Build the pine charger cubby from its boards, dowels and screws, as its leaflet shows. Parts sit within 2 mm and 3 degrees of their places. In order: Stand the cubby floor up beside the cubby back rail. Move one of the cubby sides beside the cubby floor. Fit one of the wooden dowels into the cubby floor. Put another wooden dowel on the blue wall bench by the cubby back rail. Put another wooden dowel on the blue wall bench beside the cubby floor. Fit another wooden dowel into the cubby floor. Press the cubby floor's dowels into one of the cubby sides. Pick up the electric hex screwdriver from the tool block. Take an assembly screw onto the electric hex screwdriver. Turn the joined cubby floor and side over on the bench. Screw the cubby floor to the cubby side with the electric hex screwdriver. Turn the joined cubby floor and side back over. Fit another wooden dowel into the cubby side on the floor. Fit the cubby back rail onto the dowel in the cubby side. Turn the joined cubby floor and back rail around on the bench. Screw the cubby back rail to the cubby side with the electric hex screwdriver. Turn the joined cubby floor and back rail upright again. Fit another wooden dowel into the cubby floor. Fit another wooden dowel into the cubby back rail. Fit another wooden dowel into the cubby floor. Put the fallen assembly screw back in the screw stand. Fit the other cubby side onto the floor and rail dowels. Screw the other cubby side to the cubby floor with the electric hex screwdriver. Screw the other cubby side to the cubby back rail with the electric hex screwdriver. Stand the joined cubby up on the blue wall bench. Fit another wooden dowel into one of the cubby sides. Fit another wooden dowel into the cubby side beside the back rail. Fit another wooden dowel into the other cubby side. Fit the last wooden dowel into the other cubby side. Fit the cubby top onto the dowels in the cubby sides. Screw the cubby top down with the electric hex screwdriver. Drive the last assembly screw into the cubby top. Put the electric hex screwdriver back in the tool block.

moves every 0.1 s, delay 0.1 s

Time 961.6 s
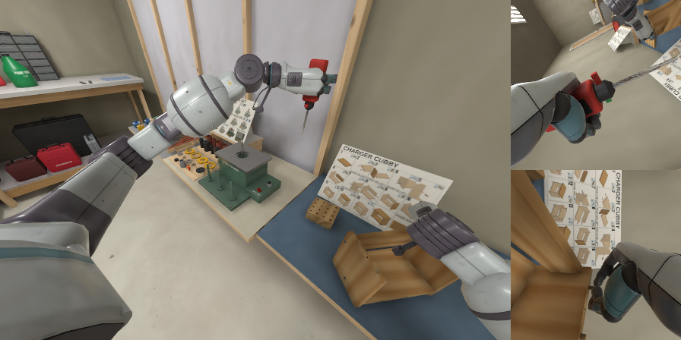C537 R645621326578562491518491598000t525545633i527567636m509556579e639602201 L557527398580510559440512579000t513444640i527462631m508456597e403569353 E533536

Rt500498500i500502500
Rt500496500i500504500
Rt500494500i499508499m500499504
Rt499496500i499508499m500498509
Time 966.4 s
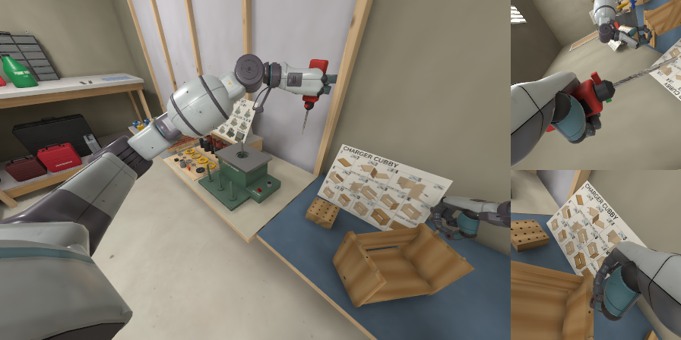C537 R646620327500600499524501597000t524549632i528565636m509554589e641600195 L557527398580510559440511579000t513444640i527462631m508456597e403570353 E533536

R499522499m500500499
R499525499m500500501
R500528499
R500530499
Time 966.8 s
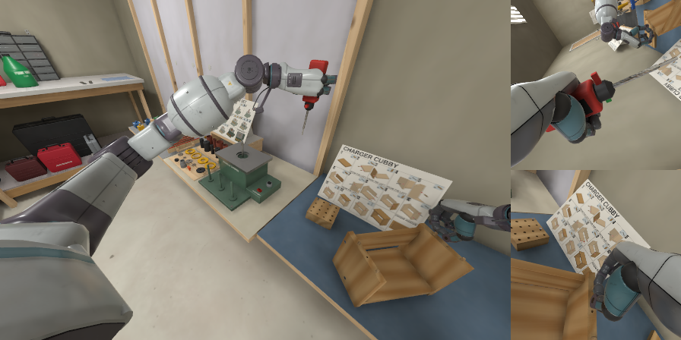C537 R647623327500600500524500597000t524550630i528566634m509554588e641601194 L557527398580510559440512579000t513444640i527462631m508456597e404570354 E533536

R500529499
hold
hold
Ri501492497
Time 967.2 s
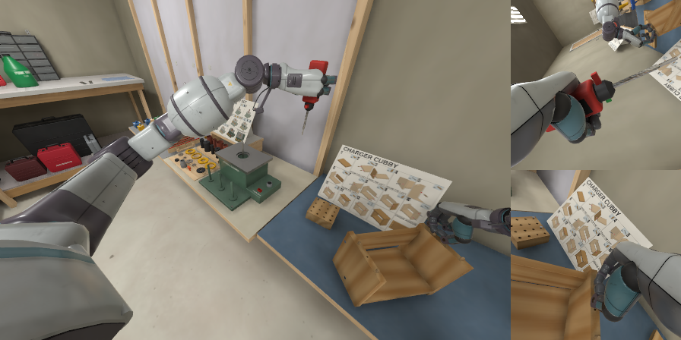C537 R647625327500600500524500597000t524551627i527568636m509554589e641602194 L557527398580510559440512579000t513444640i527462631m508456597e404570354 E533536

hold
Rt501502504m500500499
R500521501t502503504i502491496
R500510501
R500497502t502504503i502490495m500500499
R500481502
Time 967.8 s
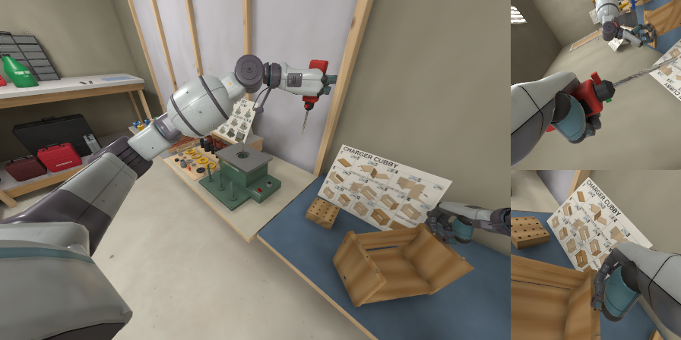C537 R646625327500600499524500597000t524552628i528568636m509554588e641602194 L557527398580510559440511579000t513444640i527462631m508456597e404570354 E533536

R500470500t501505500i501490495m500500499
R499472499t501506498m500500499
Rt501507497i502491495m500500499
Rm500500499
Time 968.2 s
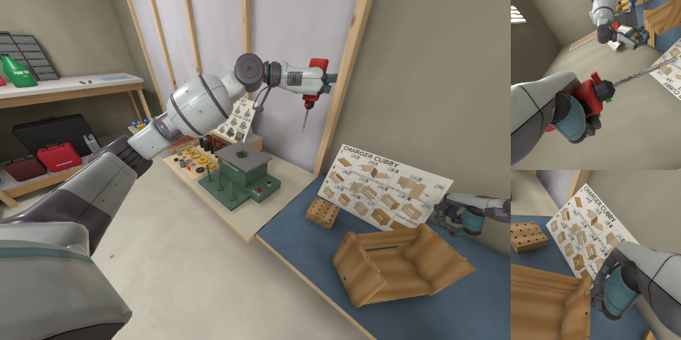C537 R646615326500600499524501597000t524551632i528565636m509554587e642599195 L557527398580510559440511579000t513444640i527462631m508456597e403569353 E533536

Rt502508497i502490494m500500499
Rt502509496i502490493m500500499
Ri502489493m500500499
Rt502507497i502491494m500500496
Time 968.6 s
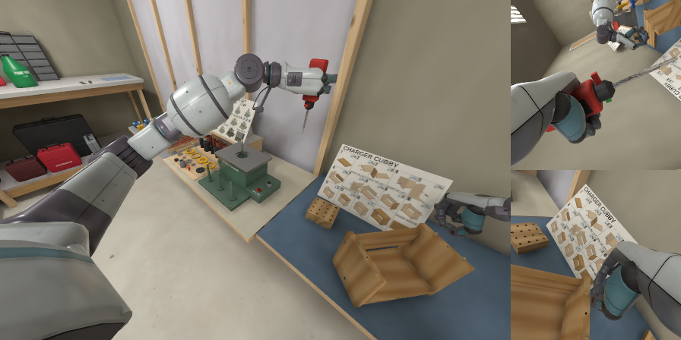C537 R646615327500600498524502597000t524551632i528565636m509554586e642599195 L557527398580510559440511579000t513444640i527462631m508456597e403569353 E533536

Rt500502499i499496497 L499499499
R499500499t500498500i498500499m500500496
Ri499500499m500501498
Rm500500501
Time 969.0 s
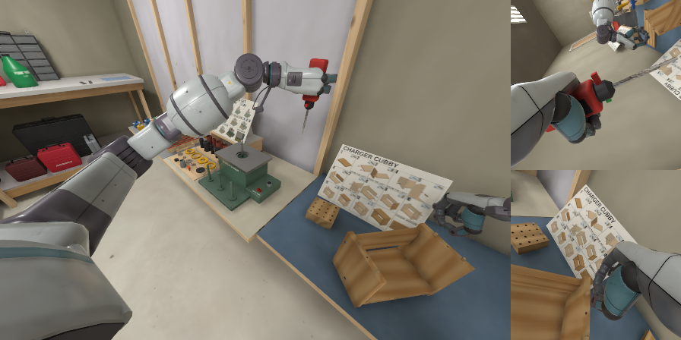C537 R646615327500600498524502597000t524550632i528565636m509555582e642599196 L556527398580510559440511579000t513444640i527462631m508456597e403569353 E533536

R500501499m500500503
hold
Rm500500502
Rm500500502
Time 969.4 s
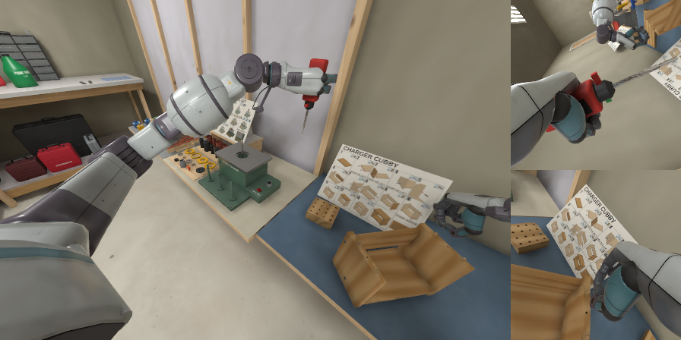C537 R646615326500600498524502597000t524549631i528566636m509555584e642599195 L556527398580510559440511579000t513444640i527462631m508456597e403569353 E533536

hold
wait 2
R500486499
R500474499t500497501i500502499m500500503
R500477500t500494502i499507500m500500506
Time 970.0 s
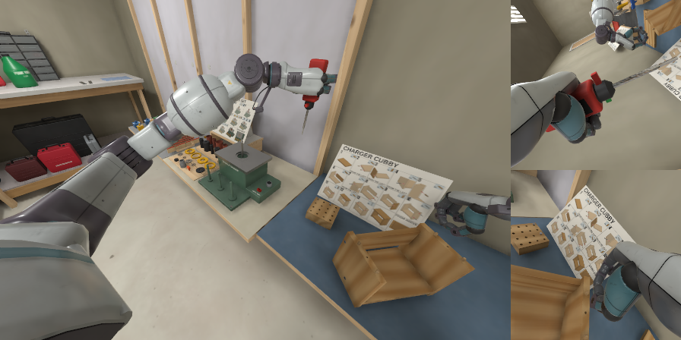C537 R645612326500600498524501597000t524549632i528566636m509555585e642598196 L556527398580510559440511579000t513444640i527462631m508456597e403569353 E533536

R499493500t500492501i499509500m500500507
Rt500494501
Ri499504500
hold
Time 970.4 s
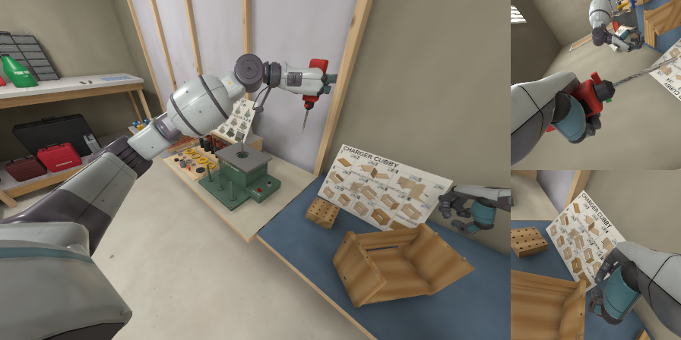C537 R646608326500600498524502597003t524542633i527575635m509555592e643596197 L556527398580510559440512579000t513444640i527462631m508456597e403569353 E533536

Rt500493507i498511505m499501506
Rt500469518i498532508m498515528
Rt498437512i501564503m497557547
Rt495427493i503568493m498588536
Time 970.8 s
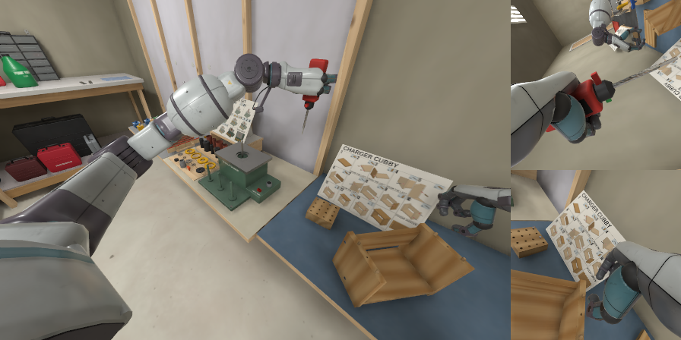C537 R646608326500600498524502597035t524523647i525596643m507561611e643596197 L556527398580510559440511579000t513444640i527462631m508456597e403569353 E533536

Rt497445482i505543491m499590510
Rt497473482i504524488
Rt501491491i502510494m500523491
Rt501497496m500506496
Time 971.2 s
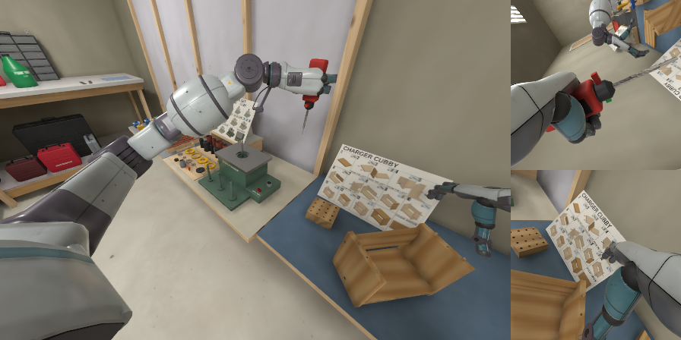C537 R646608326500600498524502597119t520457633i530655633m506657634e643596197 L556527398580510559440511579000t513444640i527462631m508456597e403569353 E533536

hold
R494500489
R484500473
R476500461
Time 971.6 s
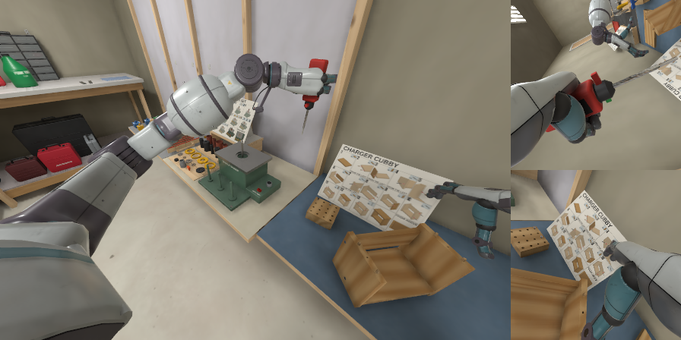C537 R644608323500600498524502597119t521456630i530659631m506660631e643596196 L556527398580510559440512579000t513444640i527462631m508456597e403569353 E533536

R474500458
R480500468
R490500485499500500500
hold
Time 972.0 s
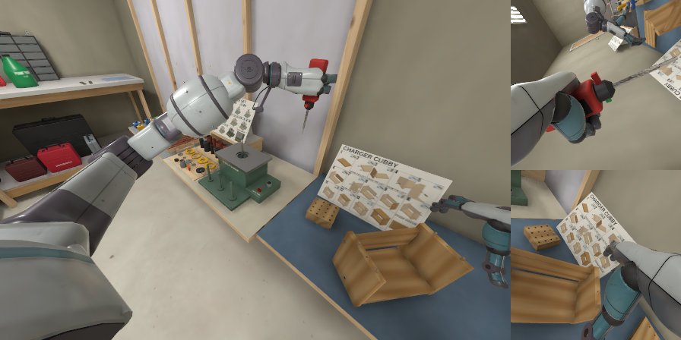C537 R635608310501600499524501597119t521455630i530659631m506660631e644596182 L556527398580510559440511579000t513444640i527462631m508456597e403570354 E533536

R500501501
hold
B500499500
B499497500
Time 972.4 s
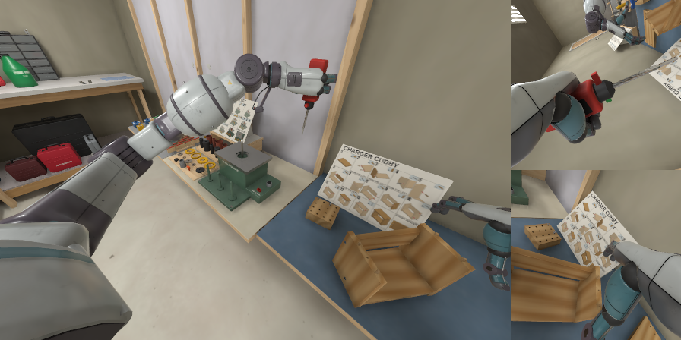C537 R635608309501600498524502597119t521455630i530659631m506660631e644595180 L556527398580510559440512579000t513444640i527462631m508456597e403569353 E533536

B498494500
B498490500
B498487500
B497484500
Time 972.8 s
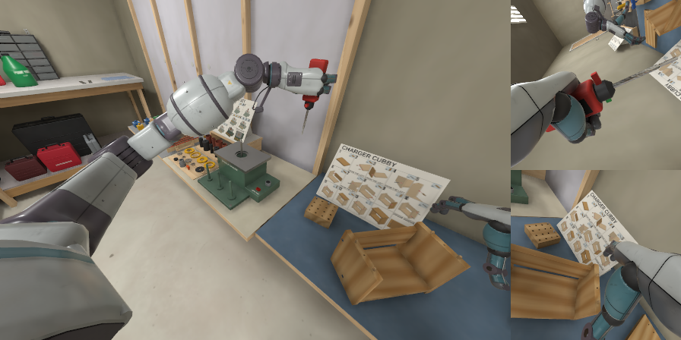C537 R635608309501600498524502597119t521455630i530659631m506660631e644595181 L556527398580510559440512579000t513444640i527462631m508456597e403569353 E533536

B496481499
B495478499
B494475500
B494473500
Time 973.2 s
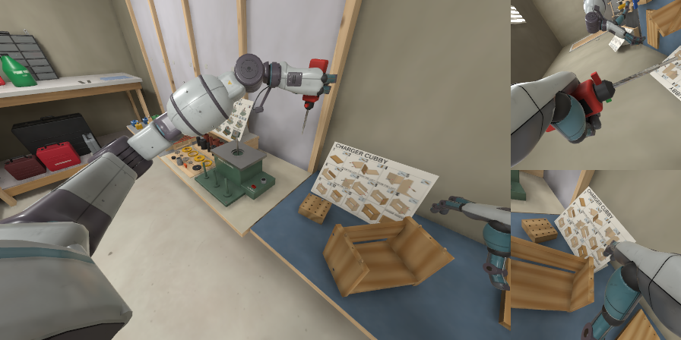C537 R635608309501600498524502597119t521455630i530659631m506660631e643595181 L557527398580510559440512579000t513444640i527462631m508456597e403569354 E533536

B494470500
B493468499
B492466500
B492464500
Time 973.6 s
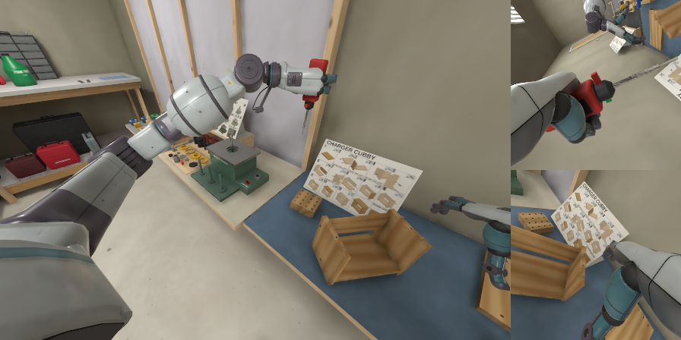C537 R635608309501600498524502597119t521455630i530659631m506660631e642595182 L556527398580510559440512579000t513444640i527462631m508456597e402569354 E533536

B492462500
R500500500 B492461499
B491460499
B491459499
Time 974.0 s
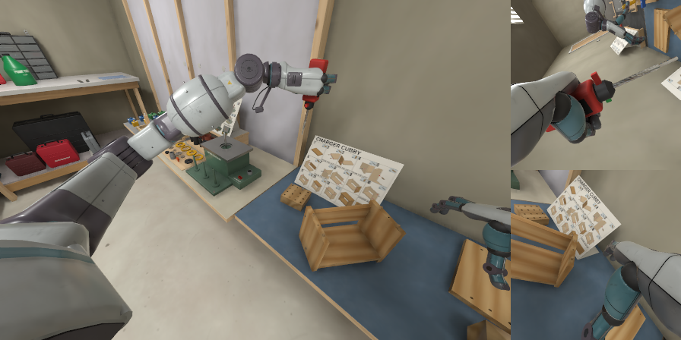C537 R635608310501600498524502597119t521455630i530659631m506660631e642595182 L556527398580510559440512579000t513444640i527462631m508456597e402569355 E533536

B491459500
B491458500
B491458499
B491458499
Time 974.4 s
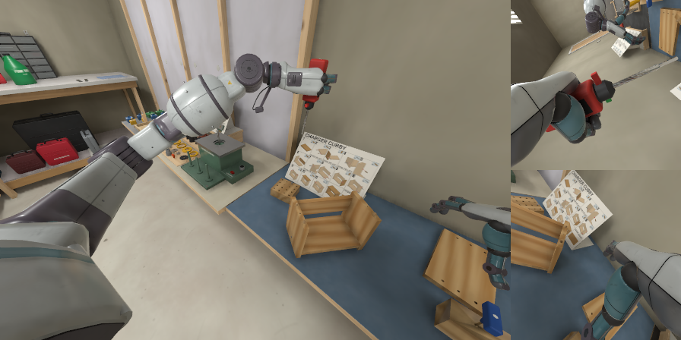C537 R635608310501600498524502597119t521455630i530659631m506660631e642595183 L557527398580510559440512579000t513444640i527462631m508456597e402569355 E533536

B491459499
B491459500
B491460500
B492461500
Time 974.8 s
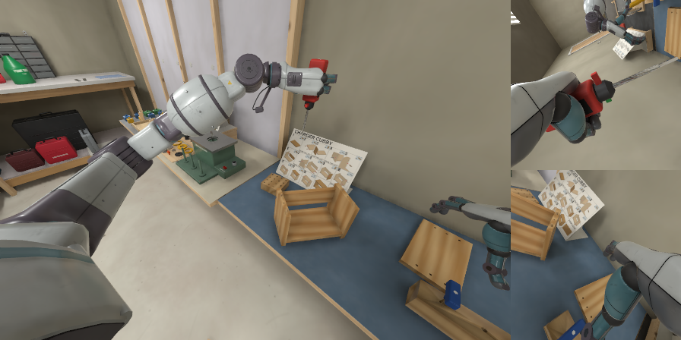C537 R635608310501600498524502597119t521455630i530659631m506660631e642595182 L557527398580510559440511579000t513444640i527462631m508456597e402569355 E533536

B492463499
B492465499
B493467499
L499499500 B494468500
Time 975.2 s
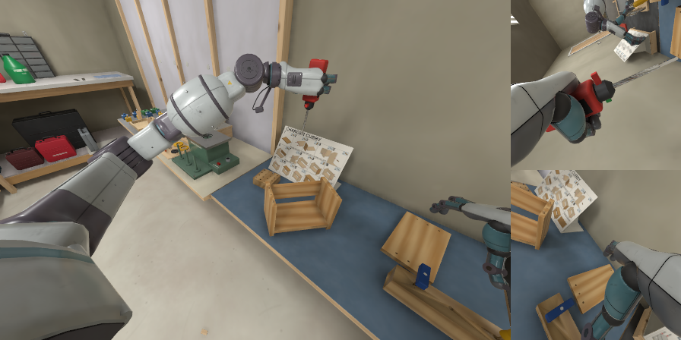C537 R634608310501600498524502597119t521455630i530659631m506660631e642595182 L556527398580510559440511579000t513444640i527462631m508456597e402569354 E533536

B494470500
B494473500
B494476500
B495479500
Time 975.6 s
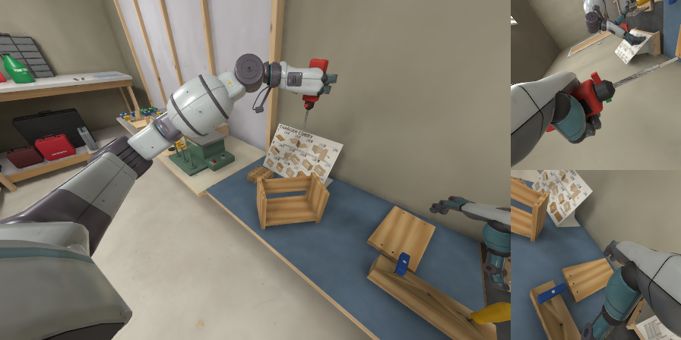C537 R634608310501600498524502597119t521455630i530659631m506660631e642595182 L557527398580510559440511579000t513444640i527462631m508456597e402569354 E533536

B496481500
B497484499
B497488499
B498491500
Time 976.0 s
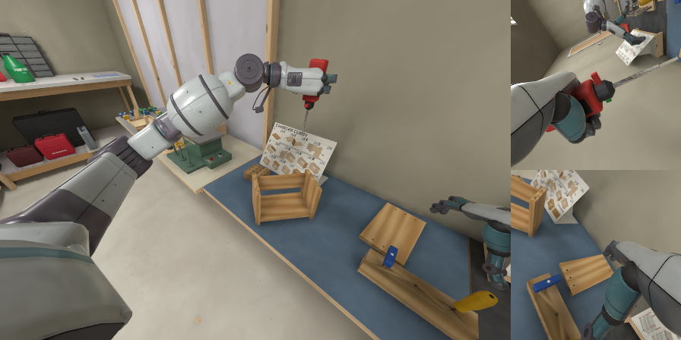C537 R635608310501600498524502597119t521455630i530659631m506660631e643595182 L557527398580510559440511579000t513444640i527462631m508456597e403569354 E533536

B499494500
hold
hold
hold
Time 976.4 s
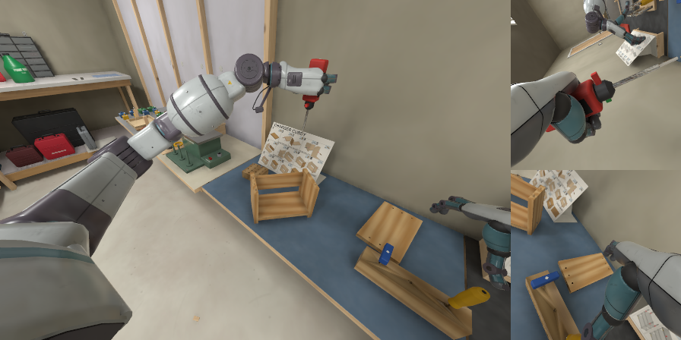C537 R635608310501600498524502597119t521455630i530659631m506660631e644595181 L557527398580510559440511579000t513444640i527462631m508456597e403569353 E533536

E493502
E471510
E438523
E405535
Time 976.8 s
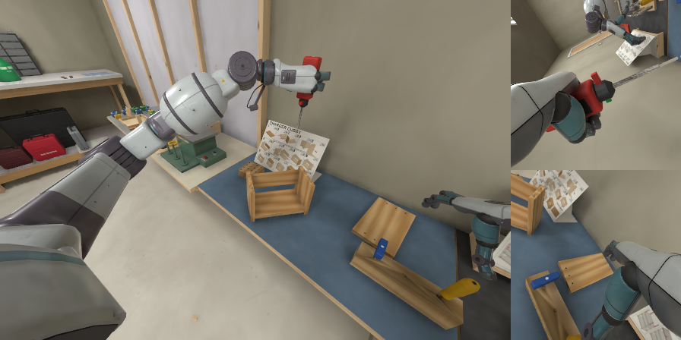C538 R630608317501600498519502598119t521455630i530659631m506660631e646595189 L547526401576510564436512576000t513444640i527462631m508456597e397569348 E530537

E385542
E384542
E404535
E438523
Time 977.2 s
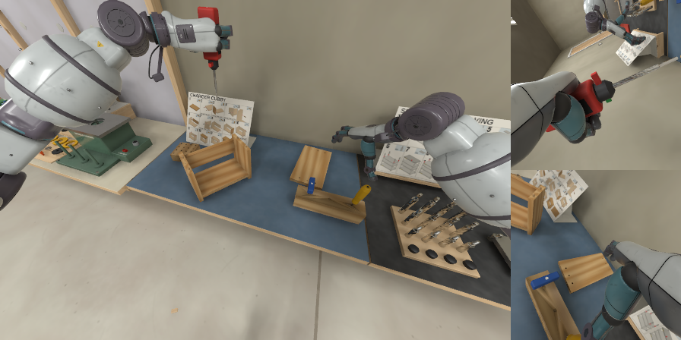C547 R578604366502600499474502597119t521455630i530659631m506660631e648591258 L468523406541510590409512540000t513444640i527462631m508456597e355565294 E504547

hold
hold
hold
hold
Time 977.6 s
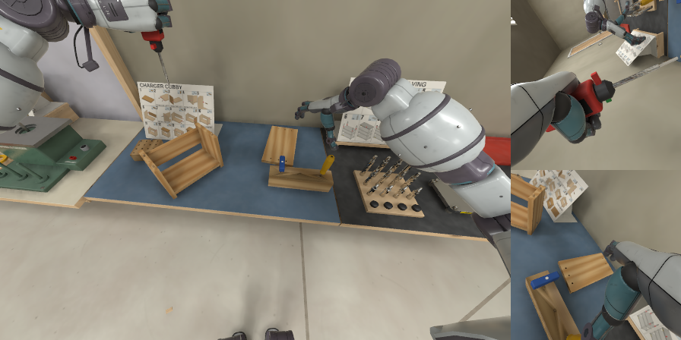C551 R556603378502600499460502591119t521455630i530659631m506660631e642590282 L440522400527510596404511526000t513444640i527462631m508456597e346564271 E495550

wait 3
Re507488500
Re512477500
R500499500e515471500
Re514471499
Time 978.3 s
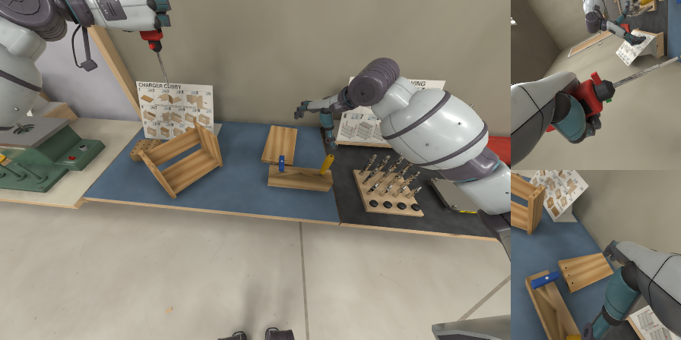C551 R556603378502600499460502591119t521455630i530659631m506660631e644586282 L440521400527510596404511525000t513444640i527462631m508456597e346564271 E495550

Re512472499
Re511473499
Re509475500
Re508476500
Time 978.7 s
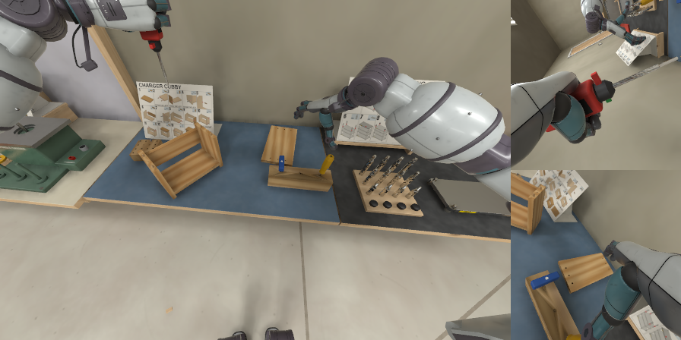C551 R555603378502600499460502591119t521455630i530659631m506660631e649574282 L440521400527510596404511525000t513444640i527462631m508456597e346564271 E495550

Re507476500
Re506476500
Re505477500
Re505478500
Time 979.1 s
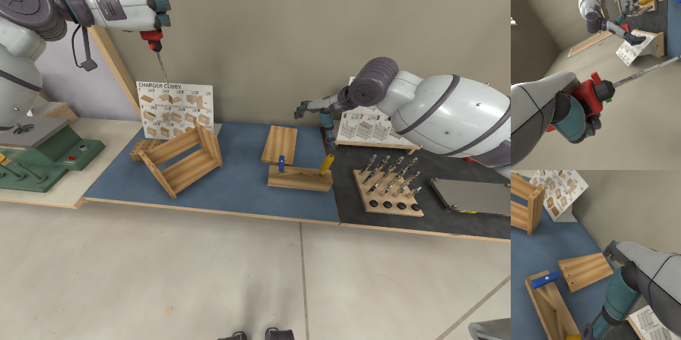C551 R556603378502600499460502591119t521455630i530659631m506660631e652564282 L440521400527510596404511525000t513444640i527462631m508456597e346564271 E495550

Re504480500
Re503480501
R500499500500500500500e503478501
Re502480501
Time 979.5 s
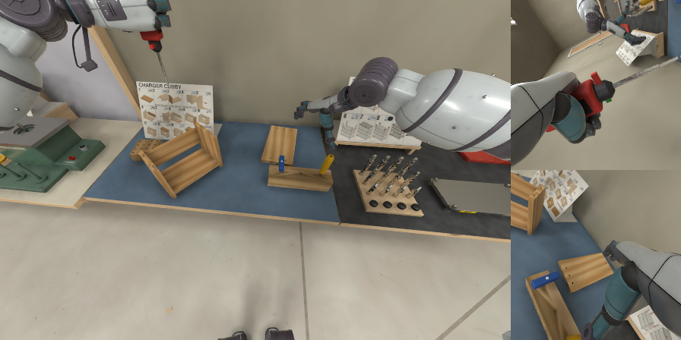C551 R556603378502600499460502591119t521455630i530659631m506660631e653556282 L440521400527510596404511525000t513444640i527462631m508456597e346564271 E495550

Re501482501
Re501481501
Re501481501
Re500482501
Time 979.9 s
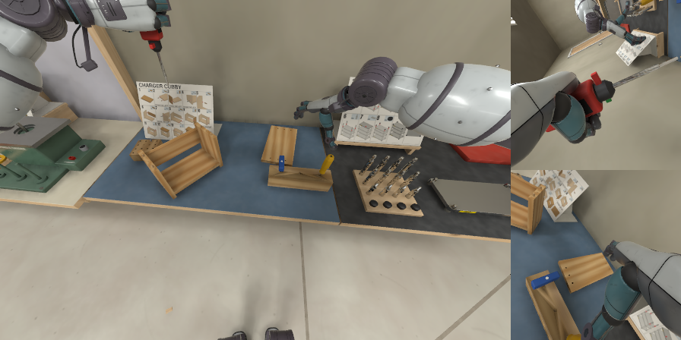C551 R556603378502600499460502592119t521455630i530659631m506660631e654548283 L440522400527510596404512525000t513444640i527462631m508456597e346564271 E495550

Re500481501
Re500480501
Re499481501
Re500481500
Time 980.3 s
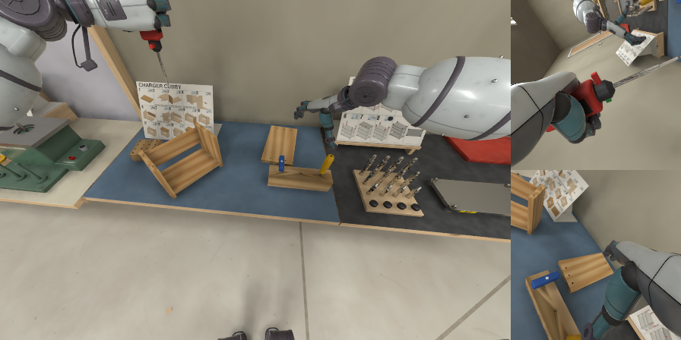C551 R555603378501600499460502591119t521455630i530659631m506660631e654540283 L440521400527511596404512525000t513444640i527462631m508456597e346564271 E495550

Re499482501
R501502499e497481502
Re499480500
R501499500500500499500e497480502
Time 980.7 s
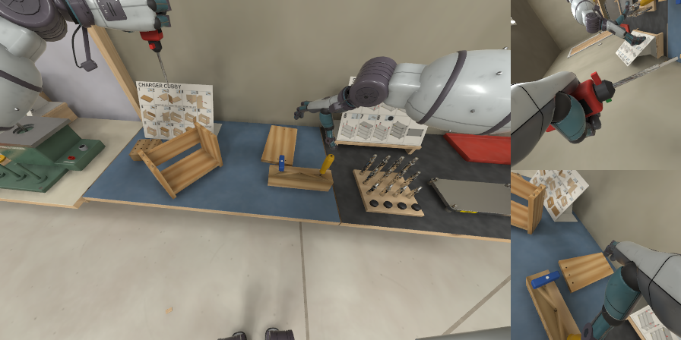C551 R555603378501600499460502591119t521455630i530659631m506660631e654533283 L440522400527511596404512525000t513444640i527462631m508456597e346564271 E495550

R501503498e496483503
Re497478501
Re496478502
Re495479502 Le499498500
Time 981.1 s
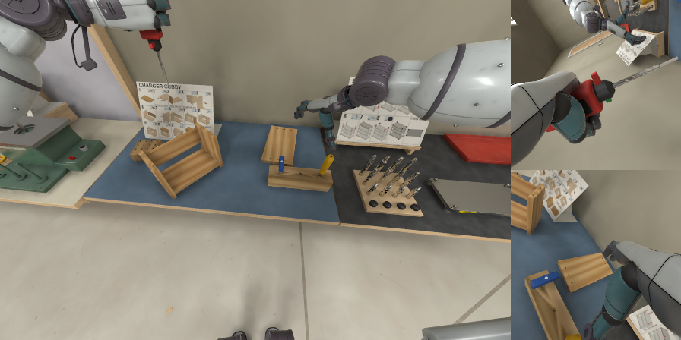C551 R555603378502600499460502591119t521455630i530659631m506660631e653524284 L440521400527510596404511525000t513444640i527462631m508456597e346564271 E495550

Re495476501
R501501499e495482501 Le500502501
Re497488500
hold
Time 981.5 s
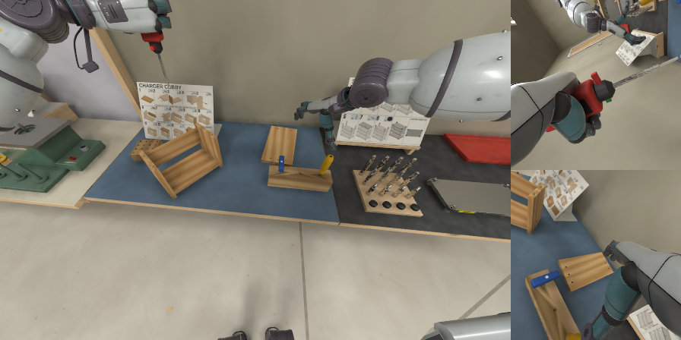C551 R555603378502600499459501591119t521455630i530659631m506660631e651516285 L440522400527510596404512525000t513444640i527462631m508456597e346564271 E495550

hold
hold
hold
R493505513500504494500e486504521
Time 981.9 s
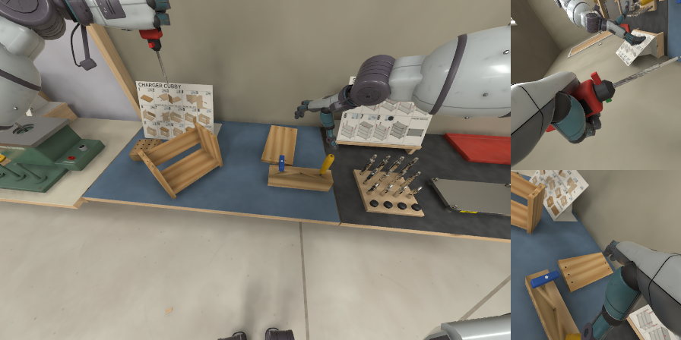C551 R556602378502600499459502591119t521455630i530659631m506660631e650514284 L440521399527510596404511525000t513444640i527462631m508456597e346564271 E495550

R485509526501508488500e468498541
R479513534501510484500e456491551
R479514535501511483500e449487551
R479512535501510483500e443488550
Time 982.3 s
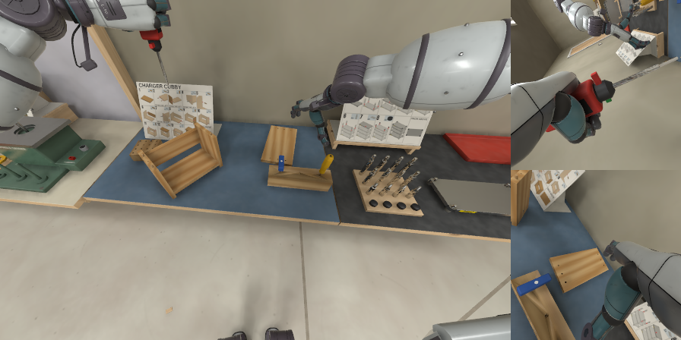C551 R552606386515599498468507595119t521455630i530659631m506660631e640513297 L440522400526511596404511525000t513444640i527462631m508456597e346564271 E495550

R480515535502509484500e439492548
R480520538501505485500e442503544
R479522542501499488500e451521537
R482529539499492493500e467531527
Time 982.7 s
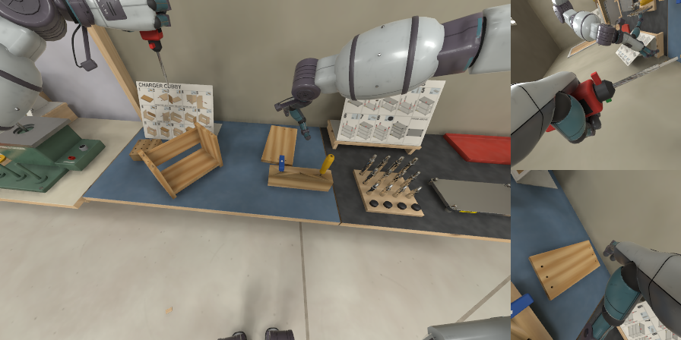C551 R545611401535593495482512598119t521455630i530659631m506660631e617511317 L440521400526510596404511525000t513444640i527462631m508456597e346564271 E495550

R487530534498486498500e481526516
R493525527498483502500e493519507
R496523519498482505500e502518502
R498518515498482507500e509518498
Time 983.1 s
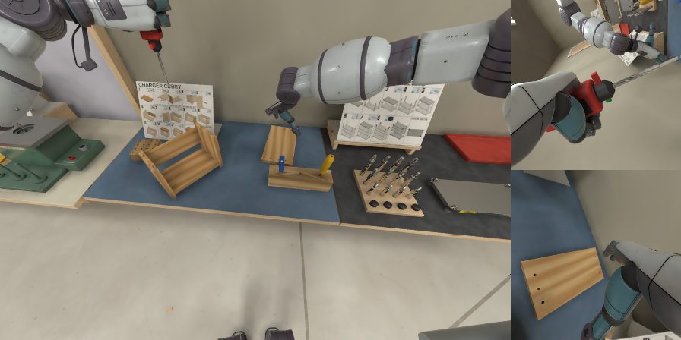C551 R540623415541591497468517593119t521455630i530659631m506660631e607521325 L440522400527511596404512525000t513444640i527462631m508456597e346564270 E495550

R499519512497482508500e510518497
R499518511497482509500e509516497
R499517511497483509500e507518498
R500517510497483509500
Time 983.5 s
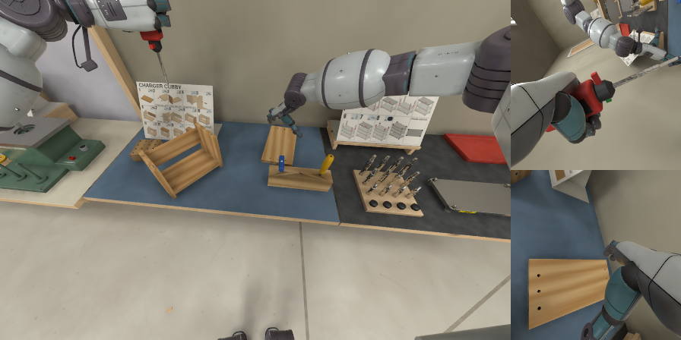C551 R538631421532595503444517581119t521455630i530659631m506660631e609528325 L440522400527510596404511525000t513444640i527462631m508456597e346564271 E495550

R501517510496483508500
R501516510496483508500
R500516510496483509500
R500516510497483509500
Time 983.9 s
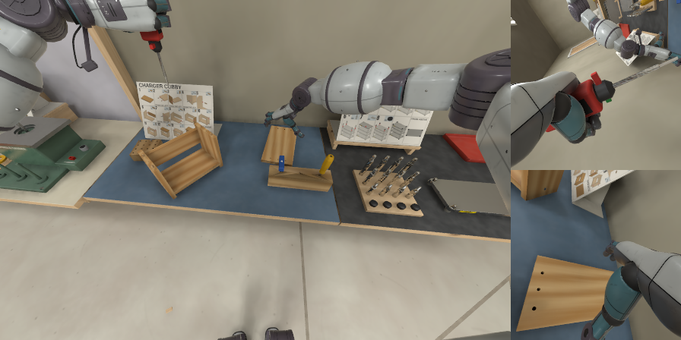C551 R538638425521598504425514564119t521455630i530659631m506660631e611539325 L440522400527510596404511525000t513444640i527462631m508456597e346564271 E495550

R500516511497483509500
R499516511497484508500
R500517511497484508500
R500520510497484508500e471532509
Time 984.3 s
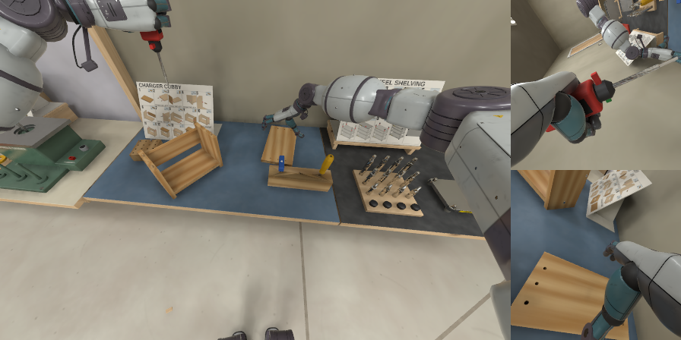C551 R538645429509600503411506544119t521455630i530659631m506660631e607555325 L440522400527511596404511525000t513444640i527462631m508456597e346564271 E495550

R500523509497485507500
R499526506498490504500
R499526503499496502500
R500517501500499500500
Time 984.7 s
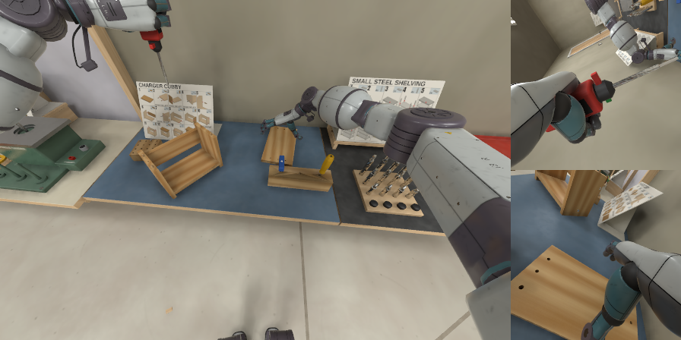C551 R537654432498600499403499525119t521455630i530659631m506660631e595567328 L440522400526511596404511525000t513444640i527462631m508456597e346564271 E495550

hold
hold
hold
R501509499500501499500
